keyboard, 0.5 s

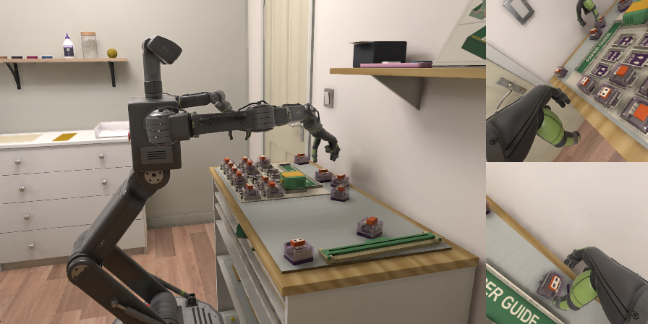R 333 376 1533, 0 100 0, 93 0 36, 69, tips 15 5 124, 24 89 125, 6 89 126, -10 40 66, -22 39 60. L -24 339 1848, 0 100 0, -99 0 11, 60, tips 15 -9 125, 24 -84 125, 7 -84 126, -10 -41 66, -21 -39 59. Base. Camera 1339, 0 24 97, 100 1 0

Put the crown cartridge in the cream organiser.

R> f52 s3 x1 L> x1
